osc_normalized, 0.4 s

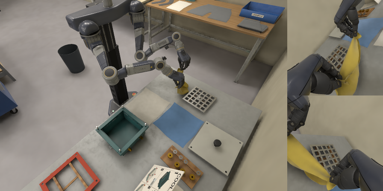R 618 51 150, 11 8 -99, 79 60 14, 0, tips 13 39 125, 18 51 126, 4 51 126, -13 47 121, -28 49 109. L 542 209 151, 13 -5 -99, -92 36 -14, 0, tips 15 -38 126, 24 -49 125, 5 -49 126, -13 -47 122, -28 -49 109. Base. Camera 976 -631 916, -47 44 -76, 73 68 -5

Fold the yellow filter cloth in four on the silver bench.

[0.018, -0.038, 0.261, 0.043, -0.068, -0.240, 1.00, 0.000, 0.000, 0.000, 0.000, 0.000, 0.000, 0.000, 0.000, 0.000, 0.000, 0.000, 0.000, 0.000, 0.000, 0.000, 0.206, 0.079, 0.257, -0.025, -0.075, -0.011, 1.00, 0.000, 0.000, 0.000, 0.000, 0.000, 0.000, 0.000, 0.000, 0.000, 0.000, 0.000, 0.000, 0.000, 0.000, 0.000, 0.000, 0.000, 0.000]
